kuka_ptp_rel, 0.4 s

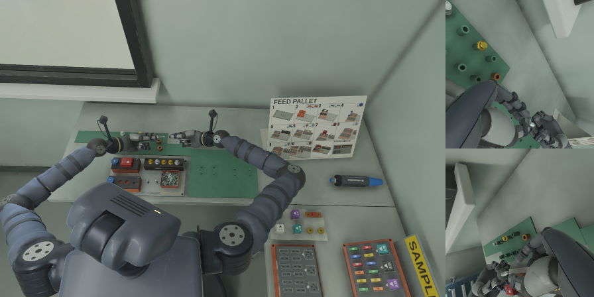R joints 69 49 -87 94 118 -23 83, 590 -59 140, 0 100 0, 66 0 -75, 10, tips 15 29 124, 16 64 125, 6 43 74, -10 40 66, -21 39 59. L joints 56 42 -68 94 93 -31 101, 590 18 139, 0 -100 0, -66 0 75, 7, tips 15 -33 125, 24 -53 125, 6 -57 126, -10 -43 57, -22 -42 51. Torso joints 681. Camera -82 -153 1062, 54 -10 -84, -11 -99 5

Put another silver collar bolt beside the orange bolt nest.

R: PTP_REL {A1 11.81, A2 -1.88, A3 -12.61, A4 3.32, A5 -12.21, A6 3.68, A7 17.28}
R: GRIP(10.0)
L: PTP_REL {A1 -0.03, A2 0.09, A3 0.16, A4 0.12, A5 0.18, A6 0.06, A7 -0.10}
L: GRIP(0.0)
L: SET_index({index_x 0.6, index_y -1.4, index_z 0.9})
SET_torso({t1 -1.4})
